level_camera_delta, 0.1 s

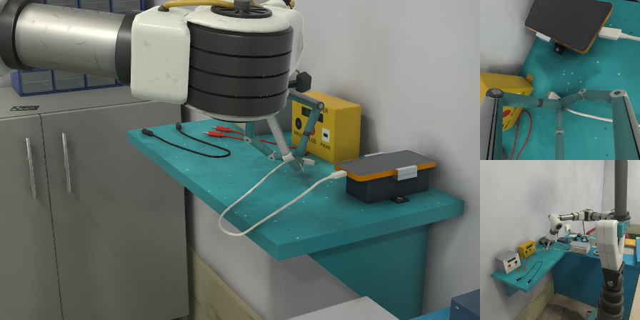R 103 364 1054, 44 87 23, -77 49 -40, 0, tips 0 -3 165, 6 3 168, -7 3 167. Camera 375, 0 31 95, 100 1 0

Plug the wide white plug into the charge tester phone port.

R499493513502502497500t500505498i489495494m509495495
